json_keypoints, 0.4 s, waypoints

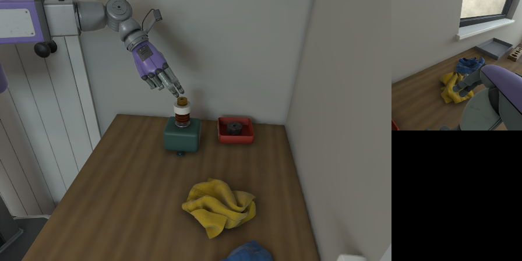R 588 365 1010, 36 35 -87, 69 -72 0, 60, tips 15 10 122, 24 85 123, 7 85 122, -8 31 79, -18 32 70. Camera 938 -260 1353, -34 75 -57, 91 42 1
{"arm": {"points": [545.2, 323.1, 1114.1, 560.9, 393.6, 1010.3, 616.0, 335.8, 1010.0], "thumb": [14.8, 10.3, 121.6], "index": [23.8, 85.2, 123.0], "middle": [6.9, 85.2, 122.5], "ring": [-8.5, 31.1, 78.5], "little": [-17.9, 32.0, 70.2]}}

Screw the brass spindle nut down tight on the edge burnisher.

{"done": true}
